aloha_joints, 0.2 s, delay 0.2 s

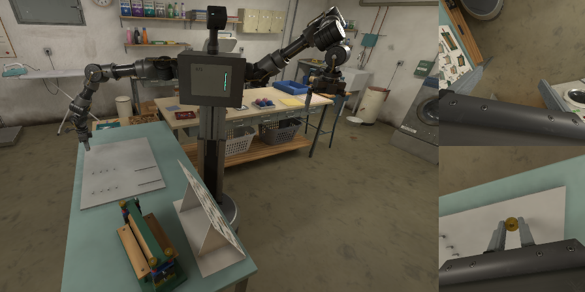R joints 54 87 -129 63 -16 24 -32, 150 -792 892, 0 -1 -100, -88 -47 0, 24. L joints -17 135 18 105 -71 40 127, 427 485 1356, 0 0 -100, 0 100 0, 110. Torso joints 921. Base. Camera 1287 96 1668, -85 -2 -52, -6 100 5
[-0.296, 2.364, 0.314, 1.841, -1.242, 0.692, 2.211, 1.00, 0.943, 1.510, -2.258, 1.100, -0.277, 0.413, -0.565, 0.22, 0.921, 0.000, 0.000, 0.000]

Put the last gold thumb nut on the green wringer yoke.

[-0.296, 2.363, 0.313, 1.839, -1.242, 0.693, 2.209, 1.00, 1.186, 1.558, -2.075, 1.433, -0.687, 0.102, -1.059, 0.11, 0.921, 0.000, 0.000, -0.001]
